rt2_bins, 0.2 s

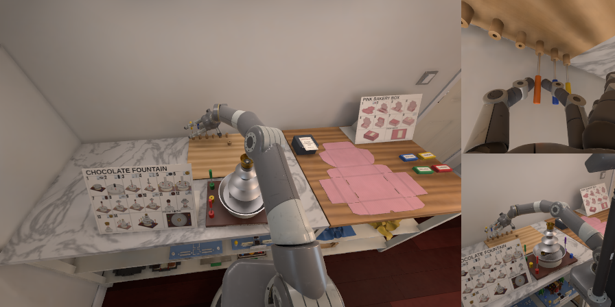R 917 358 121, 56 43 -71, -60 80 0, 12, tips 0 -19 176, 30 124 157, 0 16 179, -30 125 157. Base. Camera 21 160 782, 70 3 -71, 4 -100 0

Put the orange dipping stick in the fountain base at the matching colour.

0 128 128 128 128 128 128 255 128 129 128 128 128 128 128 127 128 128 128 128 128 128 128
